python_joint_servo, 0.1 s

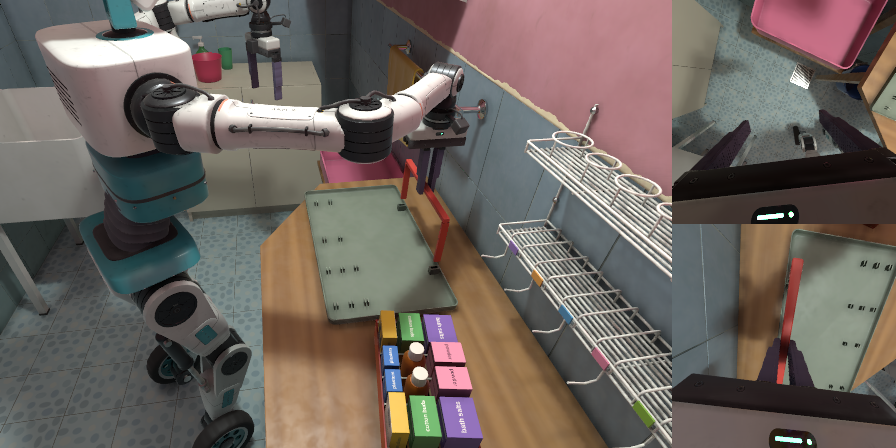R joints 93 53 -93 71 -88 90 138, 545 -405 167, 0 0 -100, -86 51 0, 15. L joints 97 44 -87 85 -86 98 -138, 521 257 226, 0 0 -100, 0 -100 0, 128. Torso joints 388. Base. Camera -160 -888 687, 52 60 -61, 76 -65 2
right.servo_j([1.627, 0.927, -1.619, 1.236, -1.541, 1.575, 2.416])
right.gripper.move(0.015)
left.servo_j([1.685, 0.761, -1.515, 1.485, -1.499, 1.713, -2.409])
left.gripper.move(0.128)
torso.move(0.388)
base.move(0.000, 0.000, 0.000)

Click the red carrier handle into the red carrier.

right.servo_j([1.685, 1.042, -1.601, 1.344, -1.556, 1.627, 2.423])
right.gripper.move(0.008)
left.servo_j([1.686, 0.762, -1.515, 1.486, -1.499, 1.713, -2.409])
